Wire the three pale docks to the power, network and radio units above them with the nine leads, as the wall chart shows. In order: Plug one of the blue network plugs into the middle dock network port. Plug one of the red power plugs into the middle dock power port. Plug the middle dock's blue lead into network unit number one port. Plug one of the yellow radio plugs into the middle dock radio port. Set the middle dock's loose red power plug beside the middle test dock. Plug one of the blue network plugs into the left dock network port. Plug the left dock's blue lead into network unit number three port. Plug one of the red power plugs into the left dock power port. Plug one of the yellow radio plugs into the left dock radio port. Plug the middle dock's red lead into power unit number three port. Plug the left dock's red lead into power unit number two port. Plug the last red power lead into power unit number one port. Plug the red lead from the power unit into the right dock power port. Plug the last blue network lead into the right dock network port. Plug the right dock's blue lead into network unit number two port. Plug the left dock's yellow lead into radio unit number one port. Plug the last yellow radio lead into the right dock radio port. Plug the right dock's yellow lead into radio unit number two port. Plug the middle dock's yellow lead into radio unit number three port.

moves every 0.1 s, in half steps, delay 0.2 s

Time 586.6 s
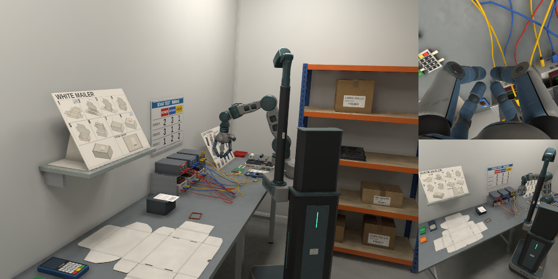C511 R522632810493599508401492507018t500482658i518500658m500518658r481500658e588542785

R579502501507550503500
R579502501507552500500
R578504499507552500500
R576504500507552500500
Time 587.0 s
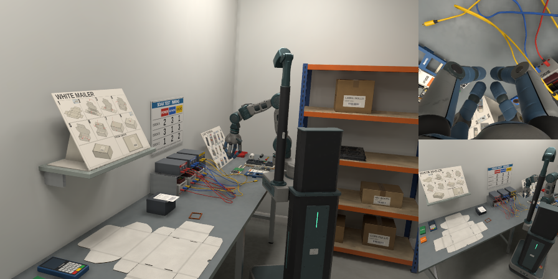C511 R538633810494599515411488543018t500482658i518500658m500518658r481500658e603538781

R577502502507552500500
R574504501506552498500
R570510499506550498500
R563516499507550495500e520502501
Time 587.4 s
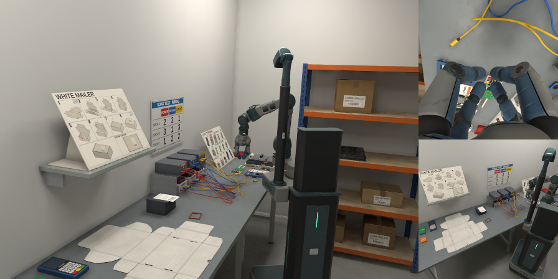C511 R555633810500598522434484573018t500482658i518500658m500518658r481500658e615538778

R556524500507552495500e505500511
R547534501507552495500e489498515
R538542502507552495500e473498517
R530552501507552495500e457500518
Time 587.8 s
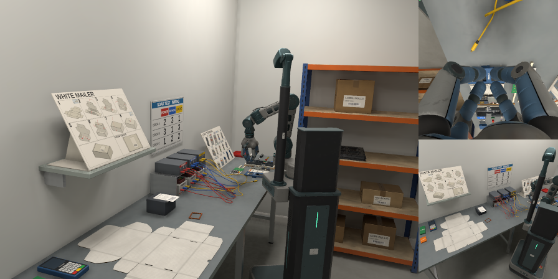C511 R569638811511596524466481592018t500482658i518500658m500518658r481500658e620538778

R523560501504552495500e441504520
R514562500504548495500e433508520
R507558500503540498500e436514521
R504544499502528499500e454514515
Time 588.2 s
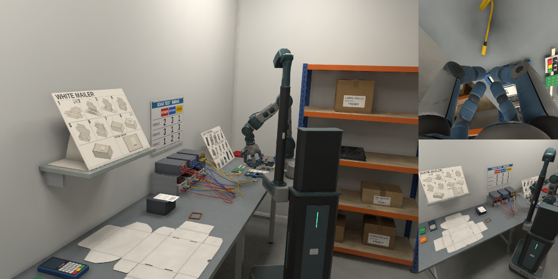C511 R575649811524595522502477597018t500482658i518500658m500518658r481500658e611538782

R502520499500514500500e480508507
R500504500e498502501
Re503500500
hold
